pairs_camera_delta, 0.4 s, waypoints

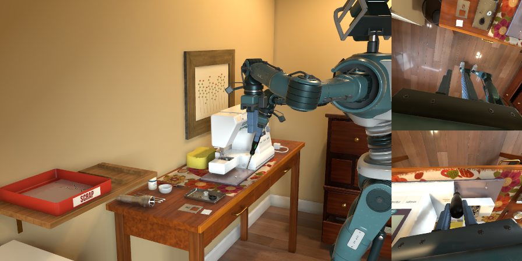R 292 35 1890, -23 90 37, -32 29 -90, 25. L 197 -6 1379, 1 98 22, 49 -20 85, 24. Base. Camera 1382, -2 -98 -21

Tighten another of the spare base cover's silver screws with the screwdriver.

R: position x=+0 y=-1 z=+1 rotation rx=+11.6 ry=-45.3 rz=-18.6 grip=-25 | L: position x=+0 y=+0 z=+0 grip=+1
